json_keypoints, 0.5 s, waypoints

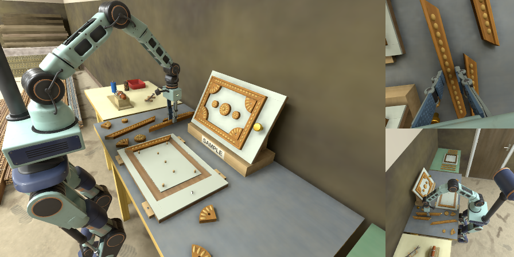R 576 89 29, 0 0 -100, -15 99 0, 28. Base. Camera 69 -837 558, 50 71 -49, 83 -56 4
{"arm": {"points": [575.7, 88.7, 148.7, 579.7, 65.0, 28.6, 572.7, 112.8, 28.7]}, "base": [0.0, 0.0, 0.000]}

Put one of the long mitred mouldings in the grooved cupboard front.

{"arm": {"points": [480.0, 89.2, 198.0, 476.5, 70.8, 78.0, 484.3, 108.3, 78.1]}, "base": [-0.1, 0.3, 0.000]}
